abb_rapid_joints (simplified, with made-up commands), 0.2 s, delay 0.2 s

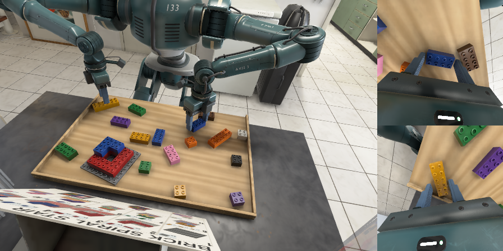R joints 105 44 -115 133 -91 72 -51, 315 -146 59, -1 0 -100, 68 74 0, 41. L joints 105 61 -122 136 82 -72 130, 308 226 33, -1 1 -100, -83 56 1, 72. Torso joints 254. Base. Camera 872 296 549, -71 -13 -69, -25 96 8
T_ROB_R: MoveAbsJ [105.1,43.6,-115.2,132.5,-91.1,71.8,-50.7], v10, fine, tool0;
T_ROB_R: g_MoveTo 40.6;
T_ROB_L: MoveAbsJ [104.8,61.0,-122.1,135.6,81.6,-72.2,129.8], v10, fine, tool0;
T_ROB_L: g_MoveTo 71.9;
Set_torso [253.6];
Set_base [0.0,0.0,0.0];

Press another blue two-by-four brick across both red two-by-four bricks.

T_ROB_L: MoveAbsJ [104.4,61.3,-122.2,135.7,80.6,-71.7,130.3], v10, fine, tool0;
T_ROB_L: g_MoveTo 49.9;
